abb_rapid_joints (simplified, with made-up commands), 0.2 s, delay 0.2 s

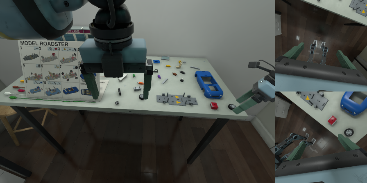R joints 99 65 -59 84 102 -91 -25, 540 -401 103, 4 41 -91, 69 -67 -27, 110. L joints 144 20 -85 101 -66 98 -97, 430 41 267, 0 0 -100, 0 -100 0, 110. Torso joints 360. Base. Head 0 42. Camera 214 0 468, 74 0 -67, 0 -100 0
T_ROB_R: MoveAbsJ [99.0,64.5,-59.2,84.0,102.0,-90.9,-25.1], v10, fine, tool0;
T_ROB_R: g_MoveTo 110.0;
T_ROB_L: MoveAbsJ [143.7,20.2,-85.3,100.9,-65.9,97.9,-96.6], v10, fine, tool0;
T_ROB_L: g_MoveTo 110.0;
Set_torso [360.2];
Set_base [0.0,0.0,0.0];
Set_head [0.1,42.1];

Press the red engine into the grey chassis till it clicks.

T_ROB_R: MoveAbsJ [112.5,55.7,-74.1,77.4,98.7,-92.0,-37.5], v300, fine, tool0;
